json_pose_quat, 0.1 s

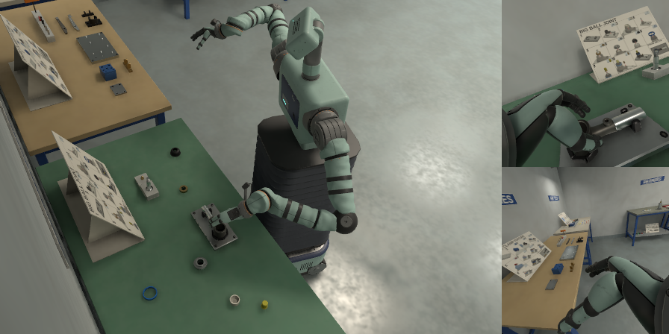R 358 -459 1148, 78 9 -62, 1 -99 -13, 81, tips 13 -10 103, 18 89 104, 3 90 105. L 450 294 885, 31 -39 -87, -92 -36 -16, 43, tips 12 -12 104, 20 -67 105, 5 -68 105. Base. Camera 717 1206 2235, -25 -62 -74, -95 30 8
{"right": {"position": [0.358, -0.459, 1.148], "rotation": [0.060, -0.899, 0.022, -0.433], "gripper": 0.081, "thumb": [0.013, -0.010, 0.103], "index": [0.018, 0.089, 0.104], "middle": [0.003, 0.090, 0.105]}, "left": {"position": [0.450, 0.294, 0.885], "rotation": [0.072, 0.788, -0.561, 0.246], "gripper": 0.043, "thumb": [0.012, -0.012, 0.104], "index": [0.020, -0.067, 0.105], "middle": [0.005, -0.068, 0.105]}, "base": [0.000, 0.000, 0.000]}

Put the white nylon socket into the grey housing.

{"right": {"rotation": [0.059, -0.899, 0.022, -0.433]}, "left": {"position": [0.445, 0.333, 0.909], "rotation": [0.062, 0.820, -0.515, 0.244], "gripper": 0.046, "thumb": [0.012, -0.010, 0.104], "index": [0.019, -0.068, 0.105], "middle": [0.005, -0.069, 0.105]}}
